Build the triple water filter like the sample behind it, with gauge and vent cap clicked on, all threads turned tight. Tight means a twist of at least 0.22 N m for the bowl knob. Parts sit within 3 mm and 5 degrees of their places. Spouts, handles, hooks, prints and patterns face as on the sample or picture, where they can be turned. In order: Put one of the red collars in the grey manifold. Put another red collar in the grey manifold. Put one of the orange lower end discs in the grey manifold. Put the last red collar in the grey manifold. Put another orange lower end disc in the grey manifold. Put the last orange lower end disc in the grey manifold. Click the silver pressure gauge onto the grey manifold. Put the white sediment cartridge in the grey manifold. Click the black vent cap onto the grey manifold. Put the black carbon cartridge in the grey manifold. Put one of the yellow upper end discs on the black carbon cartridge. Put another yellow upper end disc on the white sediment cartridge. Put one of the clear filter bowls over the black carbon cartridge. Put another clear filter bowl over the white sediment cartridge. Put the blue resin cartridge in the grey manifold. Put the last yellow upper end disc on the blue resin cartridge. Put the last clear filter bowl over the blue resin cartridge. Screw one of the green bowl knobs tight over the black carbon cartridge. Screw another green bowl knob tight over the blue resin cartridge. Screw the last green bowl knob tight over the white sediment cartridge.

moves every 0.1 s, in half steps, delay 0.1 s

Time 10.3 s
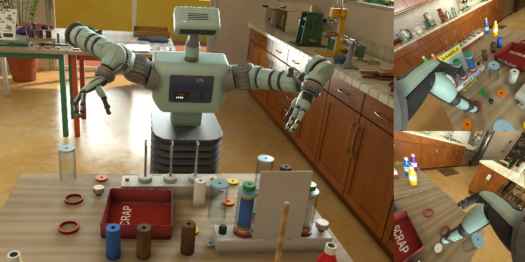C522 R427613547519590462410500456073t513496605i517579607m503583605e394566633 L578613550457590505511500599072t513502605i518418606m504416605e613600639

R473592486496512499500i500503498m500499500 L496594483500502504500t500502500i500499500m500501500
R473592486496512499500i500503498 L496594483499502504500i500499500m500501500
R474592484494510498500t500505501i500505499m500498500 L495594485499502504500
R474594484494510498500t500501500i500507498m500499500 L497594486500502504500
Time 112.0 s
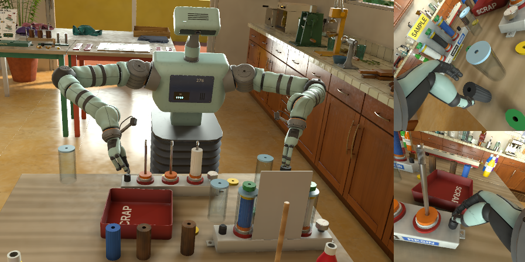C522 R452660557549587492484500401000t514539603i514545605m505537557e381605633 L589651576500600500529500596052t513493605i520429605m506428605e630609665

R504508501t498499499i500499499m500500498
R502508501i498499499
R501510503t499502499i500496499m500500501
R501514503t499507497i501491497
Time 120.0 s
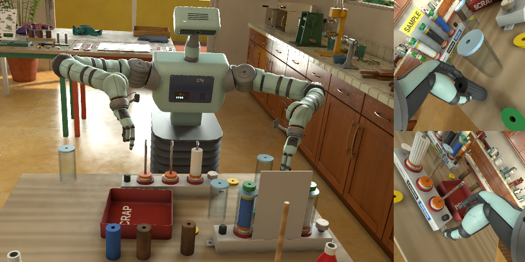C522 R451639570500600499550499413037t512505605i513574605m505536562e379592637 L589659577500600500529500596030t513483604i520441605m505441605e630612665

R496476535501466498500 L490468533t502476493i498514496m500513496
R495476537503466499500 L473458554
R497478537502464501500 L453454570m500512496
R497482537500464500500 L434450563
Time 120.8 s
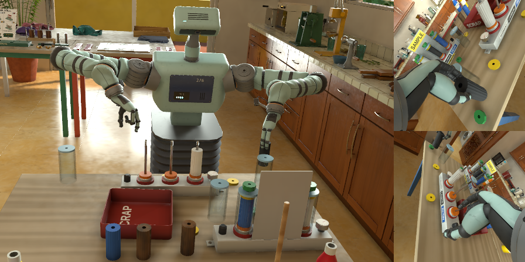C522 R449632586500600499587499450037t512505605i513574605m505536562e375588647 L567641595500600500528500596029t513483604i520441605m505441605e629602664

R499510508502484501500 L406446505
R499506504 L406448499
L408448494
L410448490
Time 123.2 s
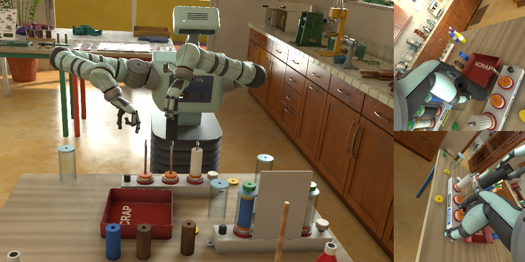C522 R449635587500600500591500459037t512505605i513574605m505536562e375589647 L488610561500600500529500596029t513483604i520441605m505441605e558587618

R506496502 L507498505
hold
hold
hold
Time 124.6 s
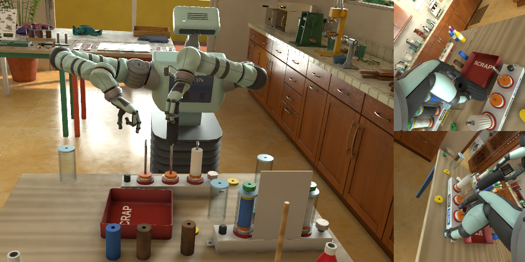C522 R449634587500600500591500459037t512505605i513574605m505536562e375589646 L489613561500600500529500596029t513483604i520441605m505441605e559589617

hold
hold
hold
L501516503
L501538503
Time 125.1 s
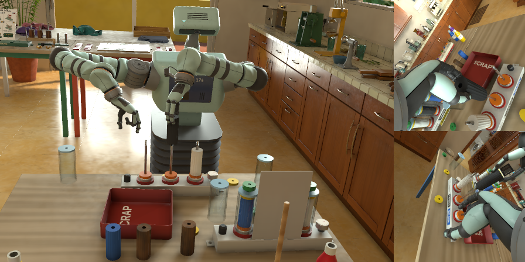C522 R449634587500600500591500459037t512505605i513574605m505536562e375589646 L489615561500600500529500596029t513483604i520441605m505441605e560590617

L503554503
L503564503
L503568503
L501566503
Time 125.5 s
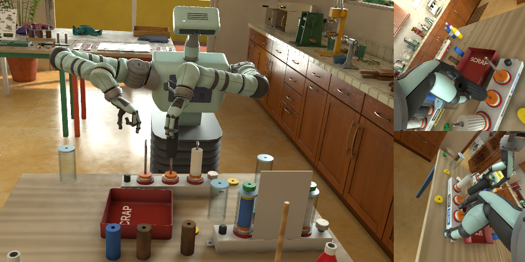C522 R449635587500600500591500459037t512505605i513574605m505536562e375589646 L489629561500600500529500596029t513483604i520441605m505441605e562599616

L500558504
L500548504
L501534503
L503520503t501481495i499510497m500509497
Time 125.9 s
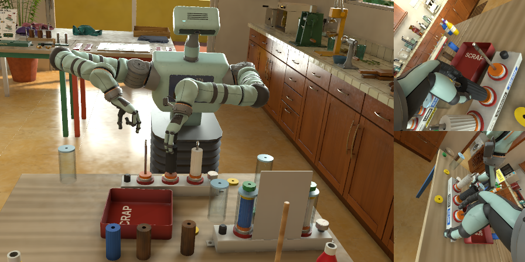C522 R449634587500600500591500459037t512505605i513574605m505536562e375589646 L489641561500600500529500596029t513483604i520441605m505441605e563605616

L503508503t500494499i500504499m500503499
Lt500501500i500499500m500499500
Lt500501500i500498500
Lt500501500i500498500m500498500
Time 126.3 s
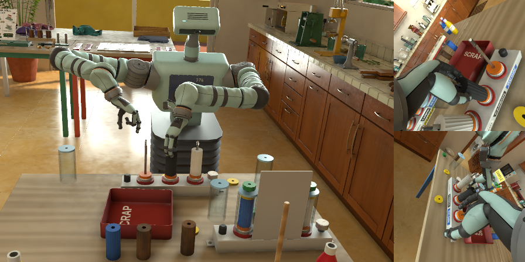C522 R449634587500600500591500459037t512505605i513574605m505536562e375589646 L489642561500600500529500596033t512485605i520439605m505440605e563606616

Lt500502500i500498500m500498500
Lt500505500i500495500m500494500
Lt500509500i500490500m500489500
Lt500507500
hold
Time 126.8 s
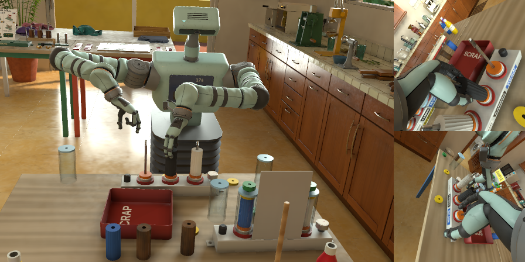C522 R449635587500600500591500459037t512505605i513574605m505536562e375589646 L489643561500600500529500596046t512491605i520432605m505432605e563606616

hold
hold
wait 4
R506498502
R522506500
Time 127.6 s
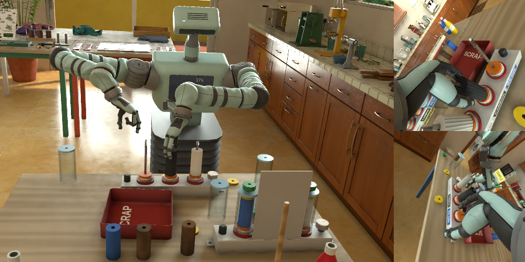C522 R449635587500600500591500459037t512505605i513574605m505536562e375589646 L489642561500600500529500596053t512493605i520429605m505428605e563606616

R544518497 L501492503
R562536495e525524445 L503472503
R575550494 L511452504500498500500t500502500i500498500m500498500
R579556493 L545454511500488500500
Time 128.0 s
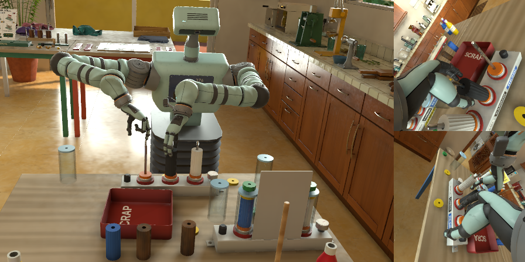C522 R462643586500600501591500459037t512505605i513574605m505536562e380594635 L489637561500600500528500596053t512494605i520428605m505428605e564603616

R577558493 L581464518500476500500
R575562494 L600478523500472500500
R570566494 L603488526500472500500
R560570495 L603500528500472500500
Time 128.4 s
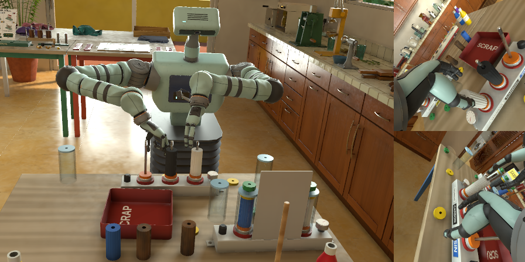C522 R478657584500600501591500459037t512505605i513574605m505536562e390605622 L509632566500600499509501600056t512495605i520427605m505426605e580599619

R546568496498500499500 L602510530503470499500
R528554500 L598522530503470499500
R510540502 L593534531501472498500
R503520503 L585550534501472498500
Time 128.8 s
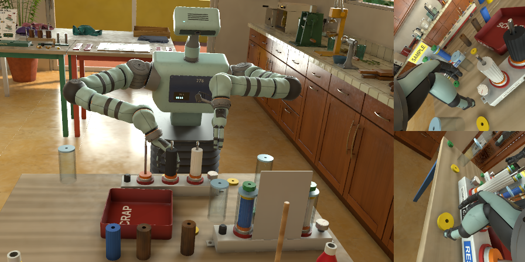C522 R485670583500600500591500459037t512505605i513574605m505536562e396614617 L531638572500600499487501599056t512495605i520427605m505426605e597598626

L573564534502470501500
L556578532502470501500
L542588531501472498500
L524590526501474498500
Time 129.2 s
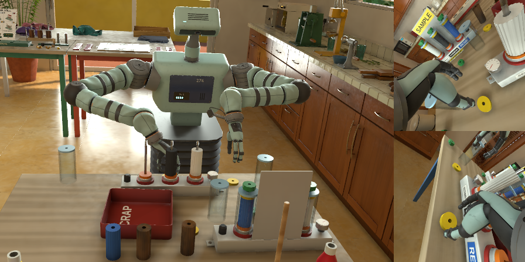C522 R485671583500600500591500459037t512505605i513574605m505536562e396614617 L544655579500600500465500594056t512495605i520427605m505426605e605605631

L511586523501476498500
L503566516500482500500
L500542511500490500500
L500520506
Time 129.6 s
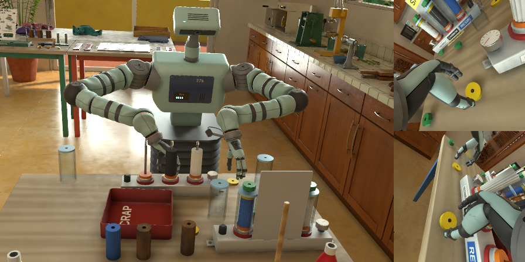C522 R485671583500600500591500459037t512505605i513574605m505536562e396614617 L545670582500600500453500588056t512495605i520427605m505426605e603612630

hold
L499498502500500500500
L499496502
hold
Rt500498500i501502501m500500504
Rt500493500i503508501m499504519
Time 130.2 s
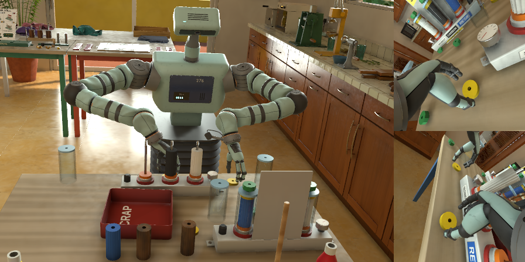C522 R485671583500600500591500459038t512505605i513574605m505536563e396614617 L545671582500600500453500588056t512495605i520427605m505426605e603613630

Rt500488500i505512500m499520536
Rt500487498i506512498m500546537
Rm501546524
Rt500495499m501536508
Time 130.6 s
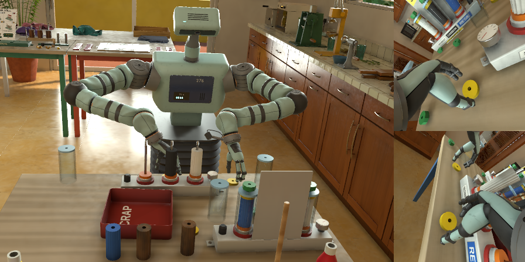C522 R485671583500600500591500459075t512492604i519586605m505573605e396614617 L545671582500600500453500588056t512495605i520427605m505426605e603613630

Ri501503499
hold
hold
R499502502t500507501i500498500m500498499
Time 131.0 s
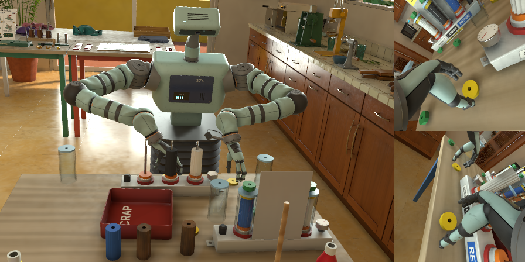C522 R485671583500600500591500459080t512490603i520587605m505589606e396614617 L545671582500600500453500588056t512495605i520427605m505426605e603613630

R499506502t500511501i500492500m500492499
R499506502t500513501i500489500m500488500
R499508502t500506500m500488500
R499508502t500505500i500498499m500494500
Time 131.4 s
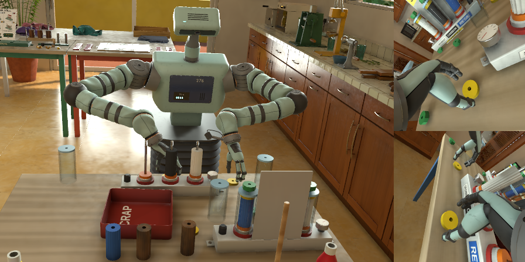C522 R485673583500600500591500459062t513502605i520576605m505578605e396616617 L545671582500600500453500588056t512495605i520427605m505426605e603613630

R501508503t500501500m500499500
R501508503t500509500i500496500m500497500
R499506502t500503500i500497500m500498500
R499506502t500505500i500494500m500495500
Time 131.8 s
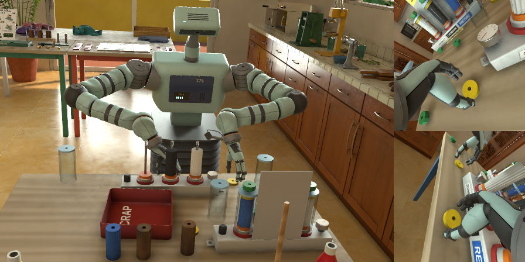C522 R485676583500600500591500459054t513507605i520574605m505574605e396617618 L545671582500600500453500588056t512495605i520427605m505426605e603613630

R501506503t500504500i500495500m500495500
R501504503i500495500
Rt500504500i500495500m500495500
Rt500504500i500495500m500495500
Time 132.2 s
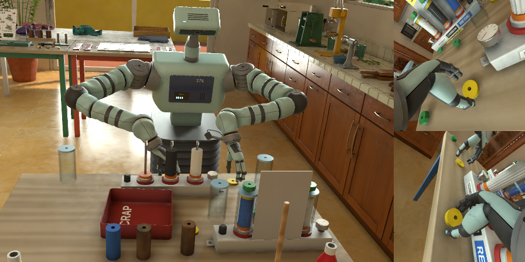C522 R485677583500600500591500459046t512510605i520568605m505569605e396618618 L545671582500600500453500588056t512495605i520427605m505426605e603613630

Ri500495500
Rt500504500i500495500m501495500
Rt500504500i500495500m501495500
Rt500504500i500495500
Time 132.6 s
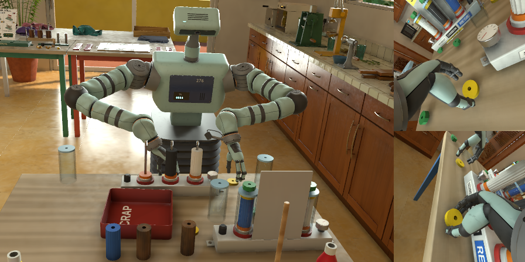C522 R485677583500600500591500459038t512512605i520562605m506563605e396618617 L545671582500600500453500588056t512495605i520427605m505426605e603613630

Rt500505500i500495500m500495500
Rt500504500i500499500m500499500
R501494503t501514498i500495499m499495499
R501474503t502523495i499491498m499491497
R500448500t502525493i499489497m499489496
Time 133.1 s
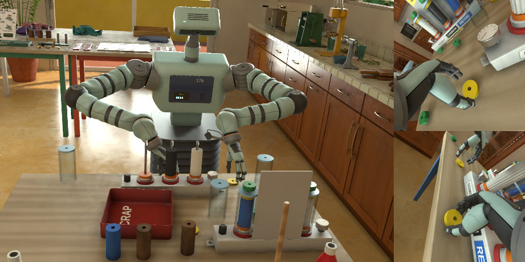C522 R485675583500600500591500459034t513514605i520560605m505561605e396617617 L545671582500600500453500588056t512495605i520427605m505426605e603613630

R501424498t502526493i499486496m500486495
R501408496t502522495i499487497m500488497
R503400493t501517496i498489497m500490497
R505400487
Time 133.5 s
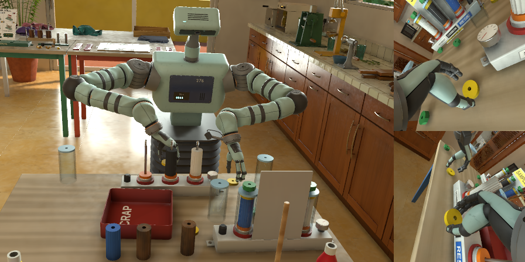C522 R485656582500600500591500459033t512515605i521560605m505561605e395606617 L545671582500600500453500588056t512495605i520427605m505426605e603613630

R504402478t502518496i498490498m500491497
R507404471t502519496
R508408460
R509416452
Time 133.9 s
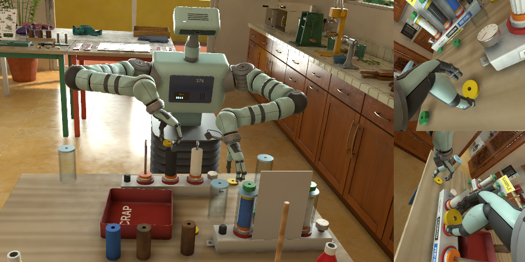C522 R486635574500600500591500459033t512514604i520559605m505560605e399597615 L545671582500600500453500588056t512495605i520427605m505426605e603613630

R512432440t502520496
R513454437t502523495i499488497m500490497
R508488456t502525494i498487497m500488497
R503514480t503526493m500488496
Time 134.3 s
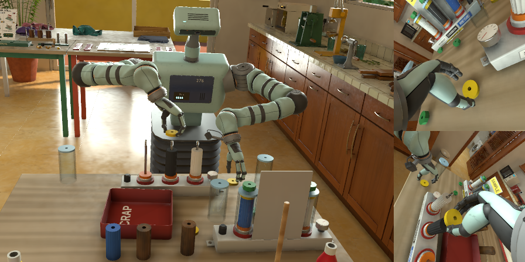C522 R489626562500600501591500459033t512514604i520559605m505560605e407594610 L545671582500600500453500588056t512495605i520427605m505426605e603613630

R501514496t502523495i498488497m500489497
R499502502t502519496i499490497m500491497
R499498502
hold
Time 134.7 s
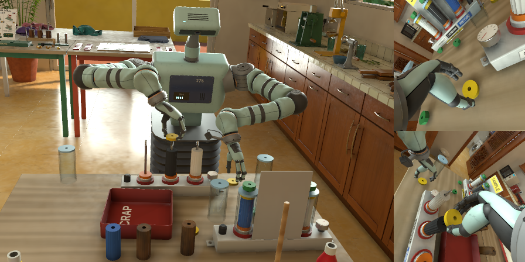C522 R489628561500600500591500459033t512514604i520559605m506560605e407595610 L545671582500600500453500588056t512495605i520427605m505426605e603613630

hold
hold
hold
R499498504
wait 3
